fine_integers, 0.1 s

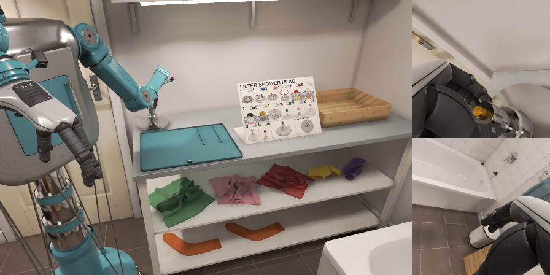R 524 -216 1229, 0 0 -100, 100 0 0, 96, tips 15 -12 123, 21 106 124, 4 106 125. L -59 668 917, -1 0 -100, 100 1 -1, 26, tips 15 -26 124, 24 -67 125, 6 -68 125. Base. Camera 898 -427 1465, -43 77 -47, 88 48 -3
52408,-21598,122890,-22203,-22202,-4,9600,1501,-1201,12308,2122,10562,12426,404,10631,12533,-5947,66760,91748,-22029,-22338,59,2604,1516,-2618,12419,2419,-6669,12543,637,-6775,12490,0,0,0

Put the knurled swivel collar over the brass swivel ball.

52406,-21604,122891,-22203,-22203,-5,9600,1500,-1198,12309,2123,10560,12426,403,10630,12534,-5948,66762,91349,-22033,-22320,53,1103,1798,-5235,11549,2204,-5323,12158,602,-5596,12021,6,-4,1
